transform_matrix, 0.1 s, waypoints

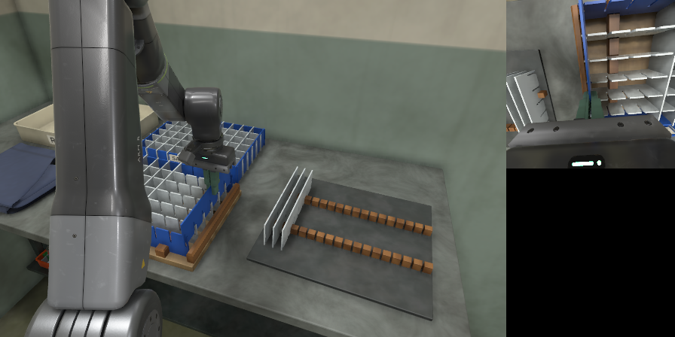R 522 90 110, 1 0 -100, 0 100 0, 2. Base. Camera -76 -238 630, 78 29 -56, 35 -94 0
matrix: -1.000 -0.001 0.011 0.522 -0.001 1.000 0.002 0.090 -0.011 0.002 -1.000 0.110; gripper: 0.002
base: 0.000 0.000 0.000

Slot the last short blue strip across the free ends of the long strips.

matrix: -1.000 0.000 0.004 0.521 0.000 1.000 -0.003 0.090 -0.004 -0.003 -1.000 0.106; gripper: 0.000
